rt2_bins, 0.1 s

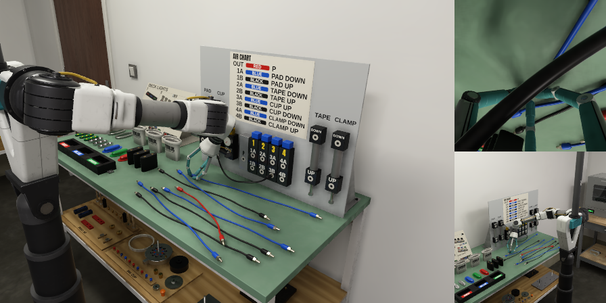R 623 64 14, -16 46 -87, -98 -19 8, 15, tips 0 -15 200, 10 8 198, -11 7 200. Base. Camera -223 -933 668, 67 63 -38, 69 -72 1

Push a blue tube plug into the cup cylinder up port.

0 128 128 128 128 128 128 255 128 136 125 120 123 125 135 124 124 128 128 128
